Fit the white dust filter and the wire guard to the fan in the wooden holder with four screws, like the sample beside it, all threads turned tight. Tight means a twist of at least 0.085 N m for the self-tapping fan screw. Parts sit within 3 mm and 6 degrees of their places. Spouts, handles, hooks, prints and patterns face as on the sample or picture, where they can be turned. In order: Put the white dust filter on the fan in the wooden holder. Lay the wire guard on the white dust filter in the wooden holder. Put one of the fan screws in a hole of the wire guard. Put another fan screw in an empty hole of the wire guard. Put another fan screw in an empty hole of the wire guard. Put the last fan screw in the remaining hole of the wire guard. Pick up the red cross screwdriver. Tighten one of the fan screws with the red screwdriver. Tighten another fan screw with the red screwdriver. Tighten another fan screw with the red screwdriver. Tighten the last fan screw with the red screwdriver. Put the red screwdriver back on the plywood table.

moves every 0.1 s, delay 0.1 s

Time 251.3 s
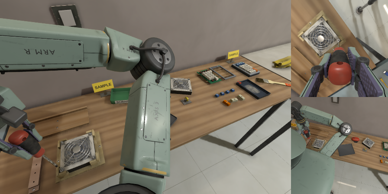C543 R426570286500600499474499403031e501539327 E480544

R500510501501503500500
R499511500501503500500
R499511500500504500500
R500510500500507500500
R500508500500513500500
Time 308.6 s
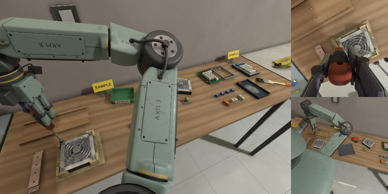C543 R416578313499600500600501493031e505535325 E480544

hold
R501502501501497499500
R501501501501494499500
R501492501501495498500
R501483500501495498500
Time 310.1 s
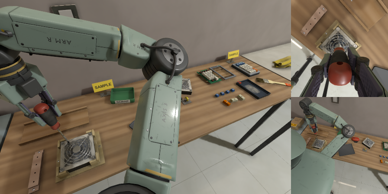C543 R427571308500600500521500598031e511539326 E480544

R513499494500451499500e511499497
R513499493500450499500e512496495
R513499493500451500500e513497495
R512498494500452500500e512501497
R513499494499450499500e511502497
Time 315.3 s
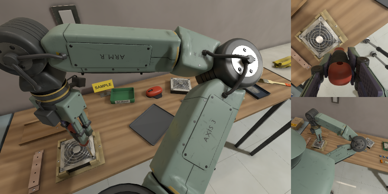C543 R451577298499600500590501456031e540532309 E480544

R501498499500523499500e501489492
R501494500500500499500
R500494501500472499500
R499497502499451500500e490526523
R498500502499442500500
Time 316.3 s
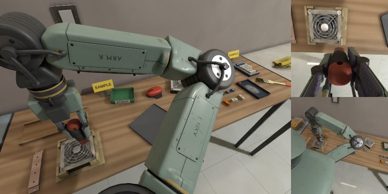C543 R450576299500600500578500562031e534542318 E480544

R498499500500442500500e499497499
R498499499500442500500e497501502
R498500498500441500500e498498500
R498500498500441500500e499498500
R499499498500441500500e498501502
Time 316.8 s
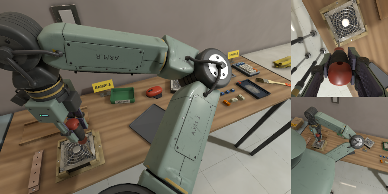C543 R449576298500600500479500598031e533541318 E480544

R500500498499441500500e498504503
R500500497499441500500e500500500
R500500497500442500500e500498499
R501499498500442500500e500500500
R502500499500440500500e500502501
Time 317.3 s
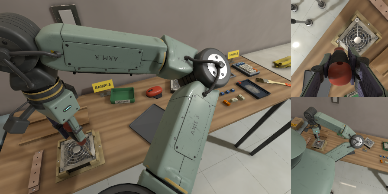C543 R449576297500600500403500524031e532541319 E480544

R502500499500440500500e501502501
R502500499500441500500e503498498
R502500499500446500500e505495495
R502500500500453500500e503498497
R501499500500472500500
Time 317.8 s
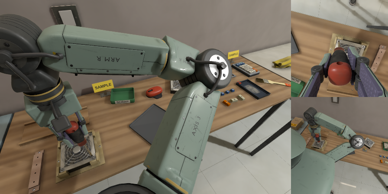C543 R450576297500600500432500426031e534541318 E480544

R500499500500490500500e500500500
R500500500
hold
hold
R500504500500505500500
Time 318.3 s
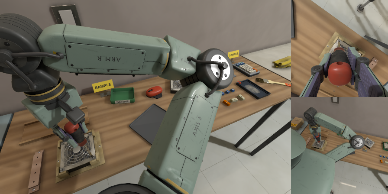C543 R450576297500600500446500416031e534541318 E480544

R500508499500513500500
R500505500500531500500
R499502500500549500500
R498502501500557500500e506477483
R498502501500559500500e500493496
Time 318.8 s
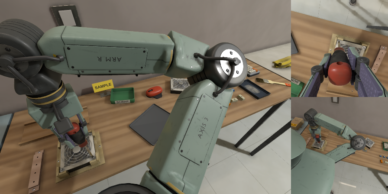C543 R450578297500600500409500457031e537532311 E480544

R498502502500560500500e498501502
R499502502500560500500e497503503
R499502503500559500500e499502501
R500502503500559499500e500499499
R500502503501559499500e501501501
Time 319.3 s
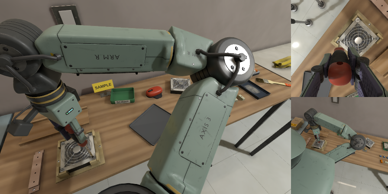C543 R449578298500600499422500563031e537532312 E480544

R501502502501560499500e500501501
R502502502501560499500e501500500
R503502502501559499500e502500499
R503502502500559499500e502499498
R503502501500559499500e502498497
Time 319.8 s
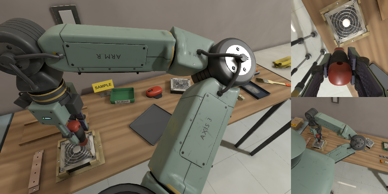C543 R449578299499600500523501597031e538533311 E480544

R503502500500560499500e501496496
R503502500500558498500e500500500
R503502500500559498500e500500500
R503502499500560499500e501497497
R503502498500560499500e501494495
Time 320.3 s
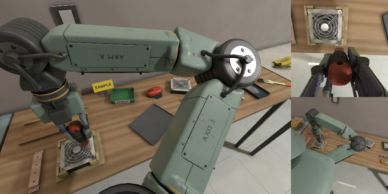C543 R451578299499600500598501521031e540532310 E480544

R502502498500558498500e499497499
R501502498499553498500e498499501
R501501498499545499500e500491494
R501497499500524499500
R501494499500499499500
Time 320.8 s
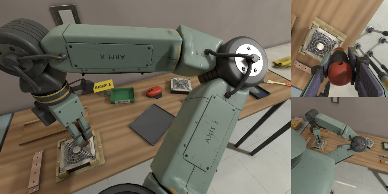C543 R451578298499600500574501433031e540530307 E480544

R500494501500472499500
R499497502500451500500
R499500503500443500500e487533526
R498500502500441500500e488524519
R498500501500442499500e494507507
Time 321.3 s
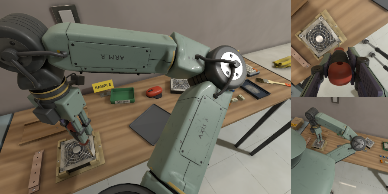C543 R451576298500600500600500498031e535542317 E480544

R498500501500440500500e497501502
R498500501500440500500e498501502
R498500500500442500500e498497500
R497500499500442500500e498497500
R498499499500441500500e497501502
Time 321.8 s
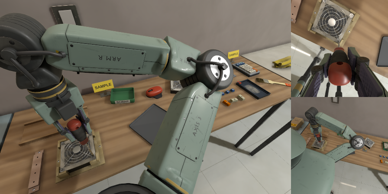C543 R450576299500600500545500589031e534541318 E480544

R498499499500441500500e499498500
R498500498500441500500e499498500
R499500497500441500500e498501501
R500500497499441500500e498503502
R500499498499442500500e500500500
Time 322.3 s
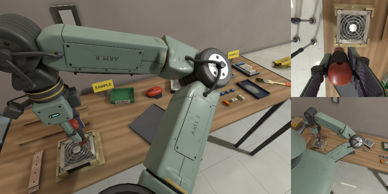C543 R449576298500600500438500579031e532542319 E480544

R500499498500441500500e499497499
R501500498500441500500e500500500
R502500498500440500500e500502501
R502500499500441500500e501503501
R502500499500442500500e502499498
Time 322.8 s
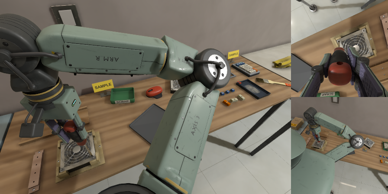C543 R449576297500600500402500479031e533542319 E480544

R502500499500446500500e504495495
R502500500500452500500e503497497
R501500500500472500500
R501500500500490500500e500500500
hold
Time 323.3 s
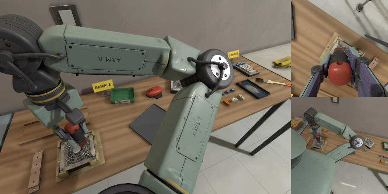C543 R450576296500600500445500416031e534542318 E480544

R500499500
R499500500500501500500
R499504500500505500500
R500507500500512500500
R499505500500531500500
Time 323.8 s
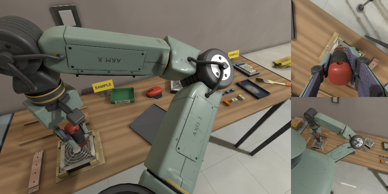C543 R450577296500600500441500419031e535541317 E480544

R498502500500549500500
R498502500500558500500e506477483
R498502501500559500500e501495496
R498502502500559500500e498501501
R499502502500558500500e498503503
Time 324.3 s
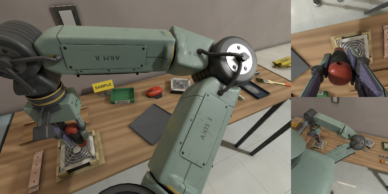C543 R449578297500600500400500501031e537532312 E480544

R499502502501560500500e499502502
R500502503501559500500e500499499
R500502503500559500500e501501500
R501502503500559500500e501503501
R502502502501560499500e501501500
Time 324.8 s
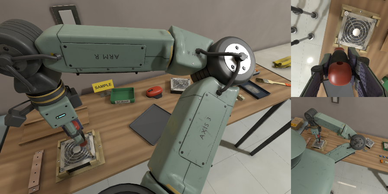C543 R449578298500600500457500590031e537533312 E480544

R502502502501560499500e502500499
R502502502500559499500e502499498
R503502501500558499500e502498498
R503502500501558499500e502497497
R503502500500560499500e501501500
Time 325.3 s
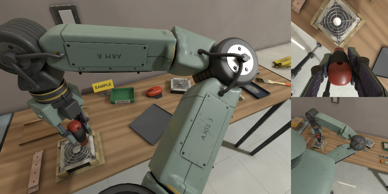C543 R450578299499600500564501577031e539533310 E480544

R503502500500559499500e501501500
R503502499500559499500e501497497
R502502498500559499500e501495496
R502502498500559499500e500499499
R501502498500553499500e499500501
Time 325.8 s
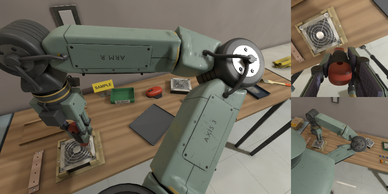C543 R451578298499600500597501477031e540532309 E480544

R501501498499545499500e501492494
R501497499500523499500
R501493499500499499500
R500494501500472499500
R499498502500452500500
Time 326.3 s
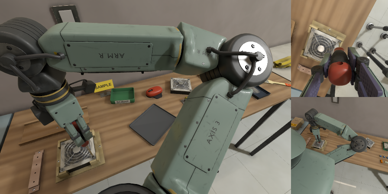C543 R451576298500600500580500440031e539532310 E480544

R498500502499443500500e487532526
R498500502500441500500e488524519
R498500502500441500500e494508507
R498500501500442500500e498499501
R498500500500440500500e497501502
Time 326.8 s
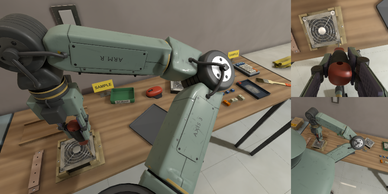C543 R450576299500600500591500542031e534542318 E480544

R498500500500440500500e498498500
R498500500500441500500e499497499
R498499499500442500500e497500502
R498499498500441500500e496503504
R498500498500441500500e498499501
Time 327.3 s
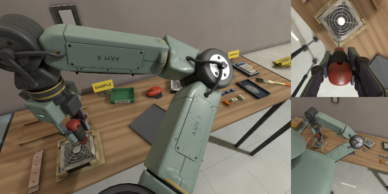C543 R449576299500600500501500600031e533542319 E480544

R499500498500441500500e500498499
R500500497499441500500e499500500
R500500497499442500500e500503502
R500500498500442500500e500501501
R501499498500440500500e500498499
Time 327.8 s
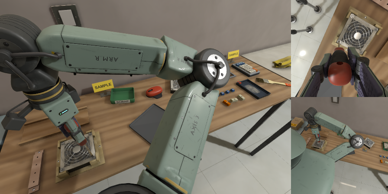C543 R449576297500600500411500545031e532542319 E480544

R502499498500440500500e501499499
R502500499500441500500e502501500
R502500499500442500500e503499498
R502500499500446500500e503499498
R502500500500452500500e503499498
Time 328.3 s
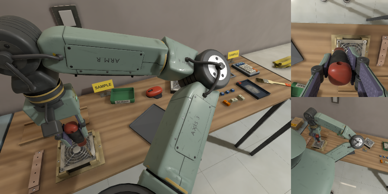C543 R450576296500600500420500440031e533542318 E480544

R501500501500471500500e502498498
hold
hold
R500499500500500500500
hold
R500500499500501500500
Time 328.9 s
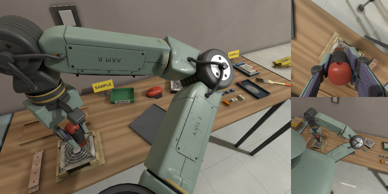C543 R450576297500600500446500416031e534541318 E480544

R500504499500505500500
R500508500500512500500
R499506500500531500500
R499502500500550500500
R498501501500557500500e506478483
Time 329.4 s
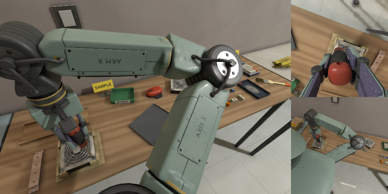C543 R450578296500600500414500449031e537534313 E480544

R498501501500558500500e500494496
R498501502500558500500e498500501
R499501502500559500500e498502503
R500501502500560500500e499502502
R500501502500560500500e500499499
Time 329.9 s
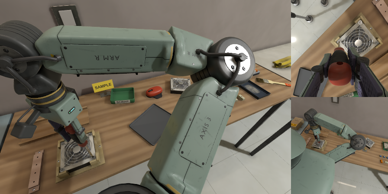C543 R449578297500600500416500554031e537533312 E480544

R500501503500560499500e500500500
R501501503500558499500e499502501
R502501502501559499500e500500500
R502501501501559499500e501499499
R503501501500559499500e501498498
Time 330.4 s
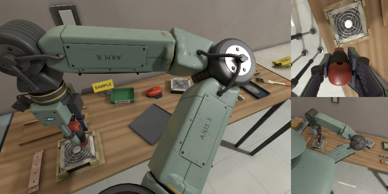C543 R449578298499600500513500599031e538533312 E480544

R503501501500559499500e502497497
R503501501500559499500e501496496
R503501500500559498500e500500500
R502501499500558498500e500500501
R502501499500558498500e500494497
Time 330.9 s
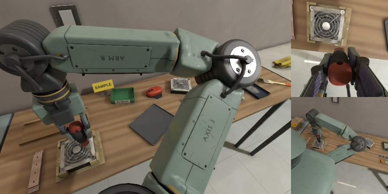C543 R450578299499600500595501532031e539533310 E480544

R502501498500560499500e501493495
R502501498500557499500e500498499
R502501498499553499500e499500501
R501501498499545499500e501491494
R501497499499524499500
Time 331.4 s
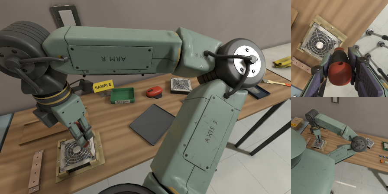C543 R451579298499600500577501436031e540531308 E480544

R500493500500499499500
R500494501500472499500
R499497502500451499500
R499500502499443500500e487532525
R498500502500441500500e489525519
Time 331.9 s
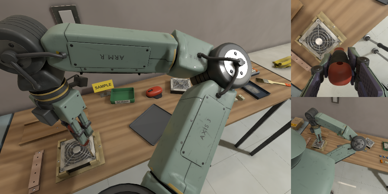C543 R451576298500600500599500488031e536540316 E480544

R498500501500442500500e494508507
R497500501500441500500e497500502
R498500501500442500500e497500502
R498499500500440500500e499497500
R498499499500442500500e499497499
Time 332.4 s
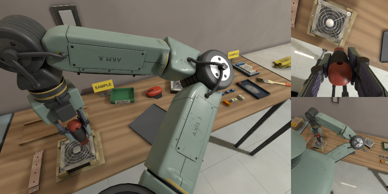C543 R450577299500600500554500584031e534542318 E480544

R498500499500441500500e497501502
R498500499500442500500e498504504
R498500498500441500500e500498500
R499500497500441500500e498497499
R500499497499440500500e499501501
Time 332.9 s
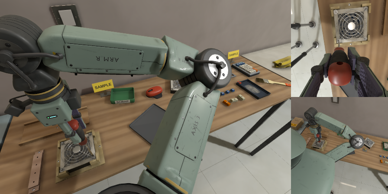C543 R449577298500600501449500586031e533541319 E480544

R500499498499440500500e499503502
R500500498500440500500e499501501
R501500498500441500500e501499499
R502500498500441500500e502500499
R502500498500441500500e501501500
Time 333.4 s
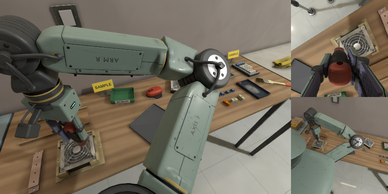C543 R449576297500600500401500489031e533542319 E480544

R502500499500442500500e500502501
R502500500500447500500e502499498
R502500500500453500500e504496496
R501499500500472500500e504497497
hold
